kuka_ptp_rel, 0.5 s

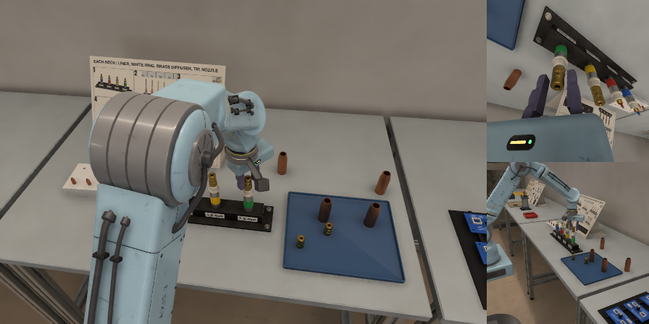R joints 17 30 4 97 -19 63 -71, 561 -127 145, 0 0 -100, -67 75 1, 30. Torso joints 506. Base. Camera 48 -173 717, 71 6 -70, 6 -100 -3

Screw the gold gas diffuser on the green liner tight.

PTP_REL {A1 11.26, A2 0.91, A3 13.90, A4 0.15, A5 -8.96, A6 0.90, A7 -52.46}
